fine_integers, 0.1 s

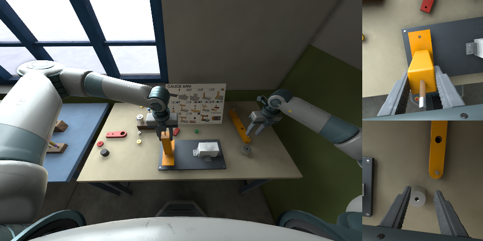R 533 -421 141, 0 0 -100, 2 -100 0, 46. L 463 77 200, 1 0 -100, 2 -100 0, 44. Base. Head 0 50. Camera 134 -2 736, 64 0 -77, 0 -100 0
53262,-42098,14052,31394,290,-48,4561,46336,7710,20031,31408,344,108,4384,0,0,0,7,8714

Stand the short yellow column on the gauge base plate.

53237,-42120,14064,31383,289,-41,4561,46260,7706,19906,31433,350,-9,3373,0,0,2,-4,8713
